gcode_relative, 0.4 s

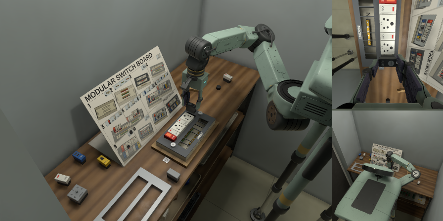R 562 77 919, 0 0 -100, 100 1 0, 44. Base. Camera 235 741 1566, 41 -60 -69, -82 -57 1

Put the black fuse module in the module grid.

G91 G1 X-0.3 Y-2.1 Z-4.5 A0.0 B0.0 C0.0 S32.8
